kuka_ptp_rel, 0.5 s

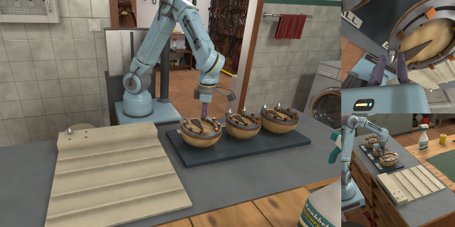R joints -48 24 -33 109 0 61 112, 475 177 120, -2 0 -100, 85 -52 -2, 28. Torso joints 437. Base. Camera 1159 -196 486, -85 30 -44, 31 95 3

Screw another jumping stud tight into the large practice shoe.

PTP_REL {A1 10.63, A2 -1.43, A3 15.83, A4 -1.10, A5 -7.05, A6 -1.11, A7 -50.90}
